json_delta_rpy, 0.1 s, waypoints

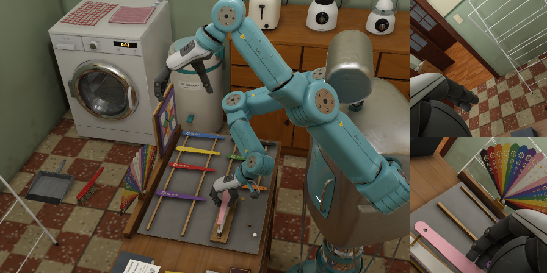R 428 -65 95, 3 -5 -100, 94 -35 4, 18, tips 15 30 124, 23 62 126, 7 63 125. L 534 51 636, 0 0 -100, -100 0 0, 96, tips 15 12 123, 21 -106 124, 4 -106 125. Base. Camera 574 944 1225, -7 -77 -63, -99 12 -4

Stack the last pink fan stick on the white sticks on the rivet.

{"right": {"position": {"x": 0.1, "y": 0.1, "z": -10.5}, "rotation": {"roll": 0.0, "pitch": 0.0, "yaw": -0.9}, "grip": 0.03, "thumb": {"thumb_x": 1.1, "thumb_y": 4.0, "thumb_z": -1.3}, "index": {"index_x": 0.0, "index_y": -2.5, "index_z": -0.5}, "middle": {"middle_x": -0.1, "middle_y": -2.3, "middle_z": -0.6}}, "left": {"rotation": {"roll": -0.1, "pitch": 0.3, "yaw": 0.0}}, "base": {"forward": -0.1, "left": 0.0, "turn_left": 0.0}}
